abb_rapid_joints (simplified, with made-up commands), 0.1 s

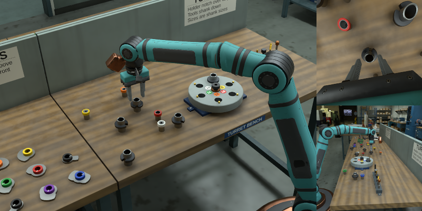R joints -35 18 80 0 82 35, 702 441 76, 1 0 -100, 0 100 0, 48. Base. Camera -675 1038 1102, 72 -37 -59, -47 -88 -3
MoveAbsJ [-34.6,17.7,80.0,-0.1,81.8,34.7], v10, fine, tool0;
g_MoveTo 47.8;
Set_base [0.0,0.0,0.0];

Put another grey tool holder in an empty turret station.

MoveAbsJ [-34.6,17.9,81.6,-0.1,80.0,34.8], v100, fine, tool0;
Set_base [-0.1,-0.2,0.0];
